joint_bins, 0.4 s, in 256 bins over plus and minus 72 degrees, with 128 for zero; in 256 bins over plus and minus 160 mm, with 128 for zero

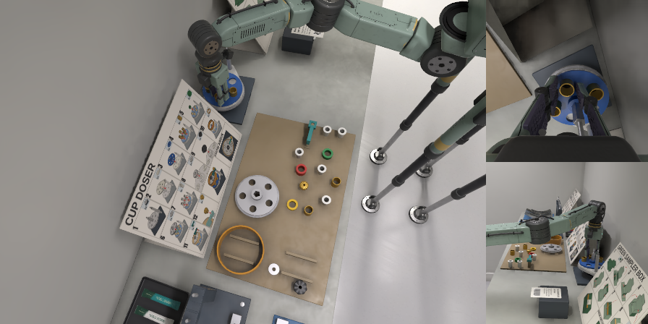R joints 8 99 -84 55 94 -100 -20, 848 225 100, 1 0 -100, 92 -39 0, 32. Torso joints 605. Base. Camera 537 753 961, 17 -35 -92, -95 -29 -7

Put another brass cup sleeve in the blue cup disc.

130 134 131 137 133 123 136 69 127 128 128 128
